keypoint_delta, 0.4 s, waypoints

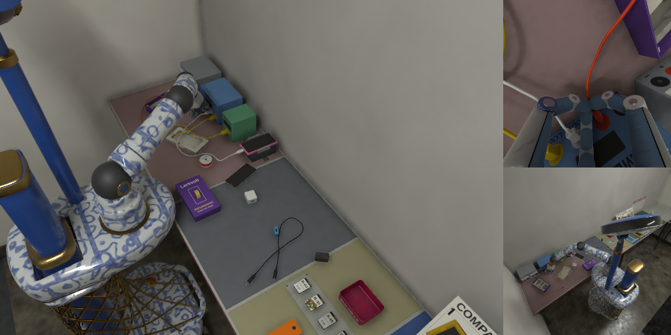R -248 1151 1441, 7 92 38, 42 -38 83, 0, tips 0 -2 133, 9 7 134, -8 3 133. Base. Camera 1180, 0 73 69, 100 0 0

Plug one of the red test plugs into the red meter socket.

R497500498496505491505497509t500516486i479487481m521490481 B500500500
